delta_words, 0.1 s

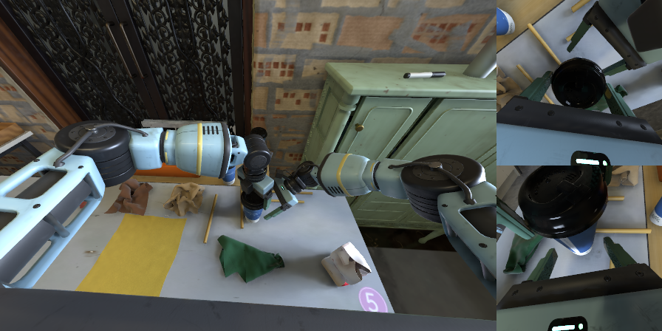R 56 557 340, -75 62 -22, -29 -1 96, 88. L 23 483 330, 3 100 4, 70 0 -72, 95. Base. Head 3 45. Camera 628, 0 71 71, 100 0 0

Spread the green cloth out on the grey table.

R down 1 tipaway 0 L up 2 tipaway 0 close 6 B500500500
